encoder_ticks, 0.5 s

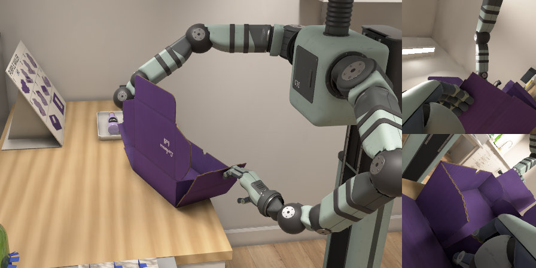R joints 95 19 28 53 2 -72 -134, 520 -180 831, -4 6 -100, -56 83 7, 0, tips 14 32 104, 18 43 106, 3 40 104, -10 38 101. L joints 47 74 67 117 -40 -33 -129, 341 138 885, 38 -75 -54, -25 48 -84, 55, tips 13 -5 105, 18 -73 105, 3 -73 105, -11 -74 102. Torso joints 743. Base. Camera 701 1270 1530, -21 -90 -39, -98 21 3
3128,2265,2370,2656,2068,1225,529,0,14,32,104,18,43,106,3,40,104,-10,38,101,2578,2888,2810,3379,1595,1677,577,55,13,-5,105,18,-73,105,3,-73,105,-11,-74,102,743,0,0,2048

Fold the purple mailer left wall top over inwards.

3120,2262,2370,2648,2068,1222,530,0,14,58,92,16,25,97,4,33,100,-10,35,100,2645,2747,2846,3255,1643,1671,661,56,13,-5,105,18,-74,105,4,-73,105,-11,-74,102,743,0,0,2048
